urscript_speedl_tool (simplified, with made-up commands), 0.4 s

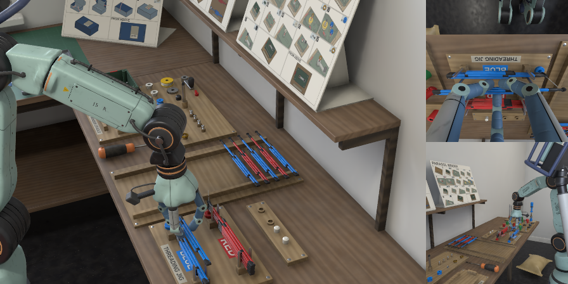R -97 861 1035, 7 100 2, 14 -3 99, 16, tips 0 -14 146, 12 5 145, -18 11 147. Base. Camera 952, -2 53 85, 100 4 0

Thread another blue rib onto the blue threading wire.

speedl(in_tool([-0.003, -0.003, 0.005, -0.01, 0.01, 0.00]), a=5)
rq_move(253)
set_thumb([0.000, 0.000, 0.000])
set_index([-0.002, 0.003, -0.002])
set_middle([-0.002, -0.002, 0.000])
set_base([0.000, 0.000, 0.000])
